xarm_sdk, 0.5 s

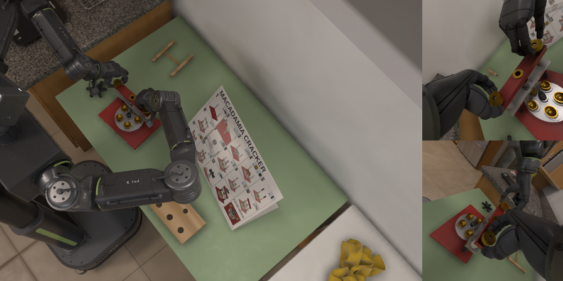R 432 -67 170, 1 -2 -100, -13 99 -2, 32, tips 13 17 105, 20 62 105, 5 62 105, -9 34 54, -18 33 49. L 417 79 169, -1 -1 -100, -98 20 1, 32, tips 13 -18 104, 20 -62 105, 5 -62 106, -9 -34 54, -18 -33 49. Base. Camera 155 -612 1550, 25 21 -94, 74 -67 4
right.set_servo_cartesian([432.1, -66.9, 170.0, -178.7, 0.2, -172.7])
right.set_gripper_position(341)
right.move_thumb(12.6, 16.8, 104.7)
right.move_index(20.0, 61.8, 105.2)
right.move_middle(5.5, 61.8, 105.1)
right.move_ring(-8.7, 34.1, 53.9)
right.move_little(-18.2, 32.8, 49.5)
left.set_servo_cartesian([417.1, 79.3, 168.7, 179.4, -0.5, -101.8])
left.set_gripper_position(334)
left.move_thumb(12.7, -17.6, 104.3)
left.move_index(19.7, -61.5, 105.4)
left.move_middle(5.2, -62.2, 105.7)
left.move_ring(-8.6, -34.3, 54.3)
left.move_little(-17.7, -32.9, 49.3)
base.move(0.0, 0.0, 0.0)

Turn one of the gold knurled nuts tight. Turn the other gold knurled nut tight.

right.set_servo_cartesian([430.7, -65.6, 171.0, -180.1, 0.3, -120.5])
right.set_gripper_position(338)
right.move_thumb(12.7, 16.6, 104.7)
right.move_index(20.0, 61.5, 105.2)
right.move_ring(-8.7, 34.2, 55.2)
right.move_little(-17.6, 32.5, 49.2)
left.set_servo_cartesian([418.3, 79.3, 169.4, 180.1, 0.0, -50.1])
left.set_gripper_position(335)
left.move_thumb(12.9, -18.3, 104.4)
left.move_middle(5.2, -62.3, 105.7)
left.move_ring(-8.6, -33.4, 55.8)
left.move_little(-17.7, -33.0, 50.2)
base.move(0.1, 0.0, 0.0)
